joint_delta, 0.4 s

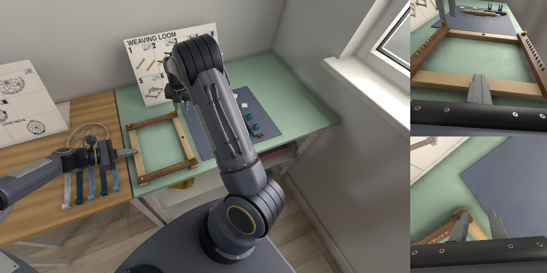R joints -9 53 -32 72 7 55 28, 577 -293 57, 0 0 -100, -68 -74 0, 34. L joints 21 72 29 79 20 51 60, 508 -21 31, -16 -90 -41, -98 18 0, 0. Torso joints 482. Base. Head -35 56. Camera 29 -41 704, 46 -32 -83, -57 -82 0

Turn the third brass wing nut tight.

R458469492586493458520499 L494501485499489486505500 T499 B500500500 E500500
